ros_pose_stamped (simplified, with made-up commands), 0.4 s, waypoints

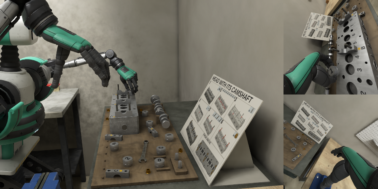R 351 -317 1214, 0 0 -100, 100 1 0, 96, tips 15 -12 123, 21 106 124, 4 106 125, -13 107 122, -28 104 102. L 477 451 994, 26 17 -95, -56 83 0, 28, tips 15 -24 124, 24 -68 125, 6 -67 125, -10 -42 57, -22 -42 51. Base. Camera 465 -941 1341, 5 97 -26, 100 -6 -5
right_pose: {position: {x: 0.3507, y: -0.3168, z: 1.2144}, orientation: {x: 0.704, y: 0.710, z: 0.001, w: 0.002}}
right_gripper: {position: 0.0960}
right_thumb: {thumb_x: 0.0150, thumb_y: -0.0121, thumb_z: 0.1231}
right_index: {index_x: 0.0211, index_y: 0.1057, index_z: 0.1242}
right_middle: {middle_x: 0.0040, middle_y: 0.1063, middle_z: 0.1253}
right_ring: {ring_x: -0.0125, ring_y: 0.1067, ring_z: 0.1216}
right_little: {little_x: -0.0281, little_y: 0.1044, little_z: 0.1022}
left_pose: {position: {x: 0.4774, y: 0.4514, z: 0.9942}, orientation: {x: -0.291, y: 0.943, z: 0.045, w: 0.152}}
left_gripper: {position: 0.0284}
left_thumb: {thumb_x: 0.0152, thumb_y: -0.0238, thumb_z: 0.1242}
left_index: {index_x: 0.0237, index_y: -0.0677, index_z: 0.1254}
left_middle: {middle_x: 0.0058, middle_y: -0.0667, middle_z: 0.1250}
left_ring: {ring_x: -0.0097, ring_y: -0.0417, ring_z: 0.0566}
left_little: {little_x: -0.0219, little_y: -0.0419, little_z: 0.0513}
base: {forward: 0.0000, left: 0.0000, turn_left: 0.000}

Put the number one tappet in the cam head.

right_pose: {position: {x: 0.3509, y: -0.3171, z: 1.2143}, orientation: {x: 0.704, y: 0.710, z: 0.001, w: 0.003}}
right_thumb: {thumb_x: 0.0149, thumb_y: -0.0120, thumb_z: 0.1231}
left_pose: {position: {x: 0.4400, y: 0.5168, z: 0.9938}, orientation: {x: -0.526, y: 0.836, z: 0.085, w: 0.130}}
left_gripper: {position: 0.0139}
left_thumb: {thumb_x: 0.0159, thumb_y: -0.0371, thumb_z: 0.1213}
left_index: {index_x: 0.0227, index_y: -0.0606, index_z: 0.1236}
left_middle: {middle_x: 0.0058, middle_y: -0.0614, middle_z: 0.1231}
left_ring: {ring_x: -0.0106, ring_y: -0.0425, ring_z: 0.0557}
left_little: {little_x: -0.0213, little_y: -0.0411, little_z: 0.0518}
base: {forward: 0.0002, left: 0.0000, turn_left: 0.000}
